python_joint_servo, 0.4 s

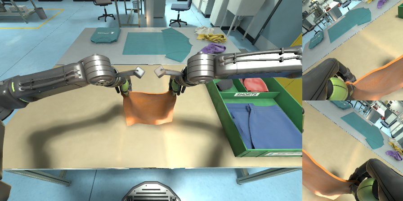R joints 109 38 -110 120 63 -66 89, 469 -90 1043, -4 8 -100, 100 5 -3, 0, tips 12 48 121, 21 55 125, 2 57 125, -12 50 122, -27 51 110. L joints 80 42 -78 120 53 -84 76, 472 98 1039, -3 -10 -99, -100 4 3, 0, tips 10 -48 121, 20 -53 125, 4 -57 126, -12 -50 122, -28 -52 109. Torso joints 474. Base. Head 0 50. Camera 101 0 1439, 64 0 -77, 0 -100 0
right.servo_j([1.902, 0.666, -1.926, 2.088, 1.095, -1.146, 1.552])
right.gripper.move(0.000)
right.move_thumb(0.012, 0.048, 0.121)
right.move_index(0.021, 0.055, 0.125)
right.move_middle(0.002, 0.057, 0.125)
right.move_ring(-0.012, 0.050, 0.122)
right.move_little(-0.027, 0.051, 0.110)
left.servo_j([1.397, 0.725, -1.357, 2.093, 0.931, -1.461, 1.327])
left.gripper.move(0.000)
left.move_thumb(0.010, -0.048, 0.121)
left.move_index(0.020, -0.053, 0.125)
left.move_middle(0.004, -0.057, 0.126)
left.move_ring(-0.012, -0.050, 0.122)
left.move_little(-0.028, -0.052, 0.109)
torso.move(0.474)
base.move(0.000, 0.000, 0.000)
head.move(0.001, 0.872)

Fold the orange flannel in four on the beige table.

right.servo_j([1.858, 0.633, -1.941, 1.962, 1.127, -1.088, 1.470])
right.move_thumb(0.020, 0.074, 0.106)
right.move_index(0.020, 0.035, 0.116)
right.move_middle(0.004, 0.045, 0.120)
left.servo_j([1.369, 0.691, -1.368, 1.963, 0.938, -1.402, 1.252])
left.move_thumb(0.020, -0.075, 0.105)
left.move_index(0.020, -0.036, 0.116)
left.move_middle(0.005, -0.045, 0.120)
left.move_ring(-0.012, -0.051, 0.122)
left.move_little(-0.028, -0.053, 0.109)
head.move(0.000, 0.872)
